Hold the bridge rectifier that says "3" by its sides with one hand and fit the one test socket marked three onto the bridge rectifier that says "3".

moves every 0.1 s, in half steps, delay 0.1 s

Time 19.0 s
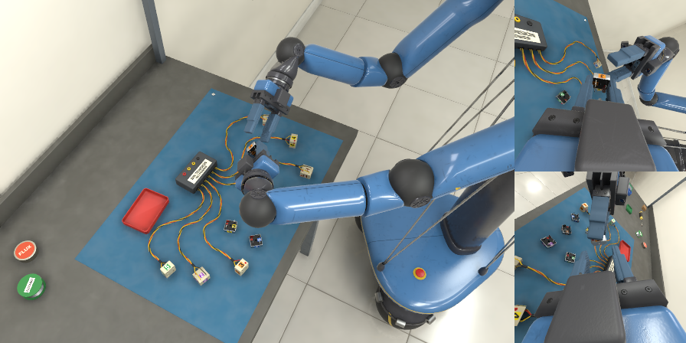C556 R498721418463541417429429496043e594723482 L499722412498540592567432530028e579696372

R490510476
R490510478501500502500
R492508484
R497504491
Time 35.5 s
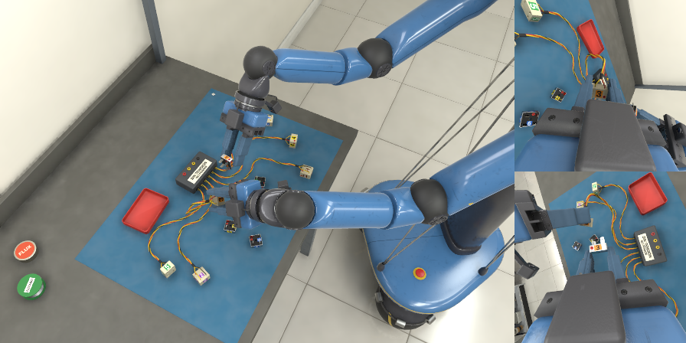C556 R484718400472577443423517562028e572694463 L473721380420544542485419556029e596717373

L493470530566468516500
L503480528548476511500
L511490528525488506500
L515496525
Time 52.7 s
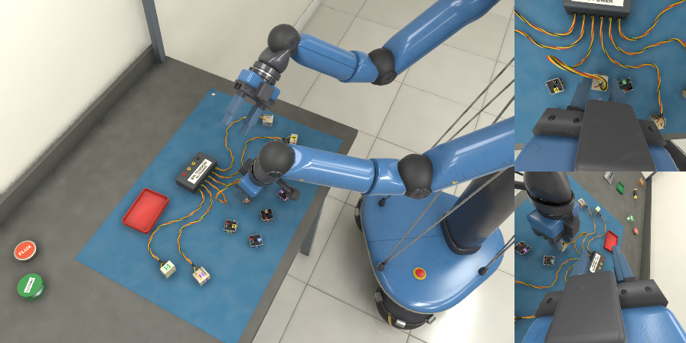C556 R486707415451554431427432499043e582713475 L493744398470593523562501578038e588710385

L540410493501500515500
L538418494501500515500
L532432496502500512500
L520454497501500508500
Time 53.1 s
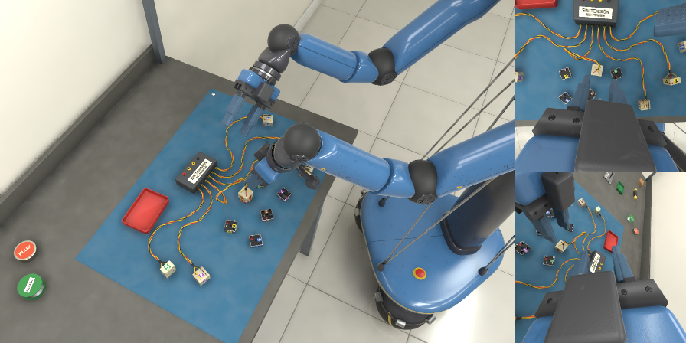C556 R486707415451554431427432499043e582713475 L501726396460589523562507579038e593715384

L512474498500500506500
L506488500
hold
L500498500
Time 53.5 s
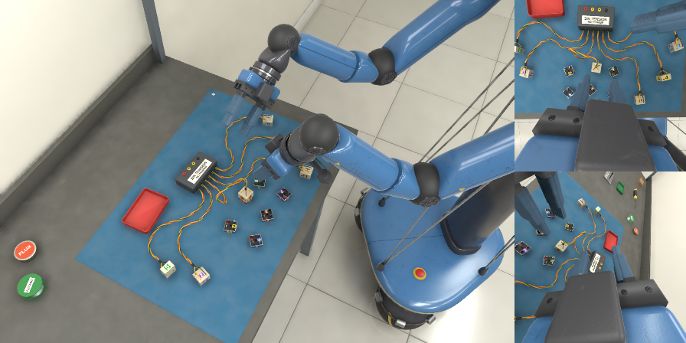C556 R486707415451554431427432499043e582713475 L503721396457587523561509579038e594716384

hold
hold
hold
hold
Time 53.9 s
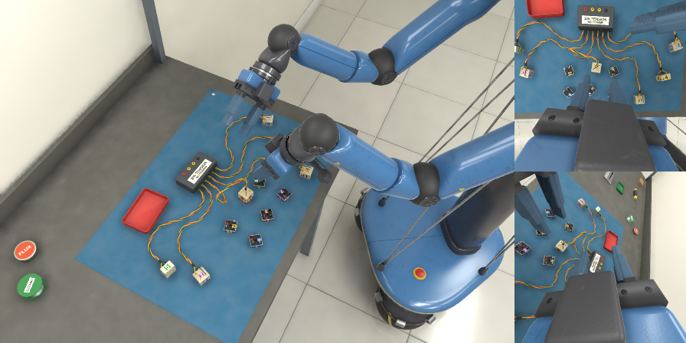C556 R486707415451554431427432499043e582713475 L503720396457587524561509579038e594716384

hold
hold
hold
hold
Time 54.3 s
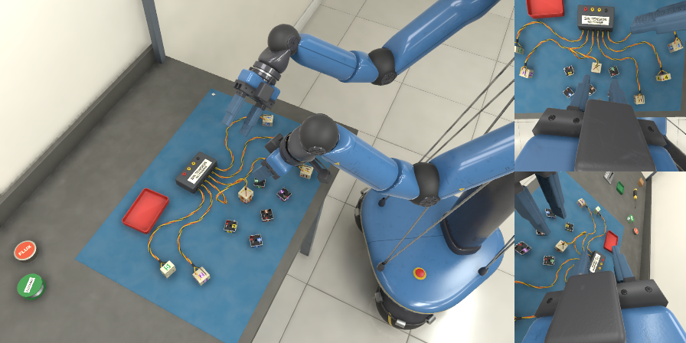C556 R486707415451554431427432499043e582713475 L503720396457587524561509579038e594716384

done
